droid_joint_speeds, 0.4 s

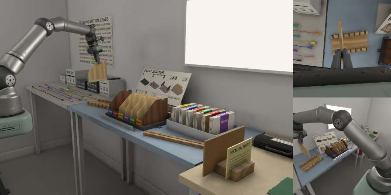R joints -32 44 -11 53 4 66 11, 687 307 1110, 29 7 -95, 23 -97 0, 5. Torso joints 527. Base. Camera -130 -1314 1238, 60 78 -21, 79 -61 0

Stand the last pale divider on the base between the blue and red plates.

[0.22, -0.33, -0.11, 0.60, 0.10, -0.28, -0.27, 1.00, 0.001, 0.000, 0.000, 0.000]
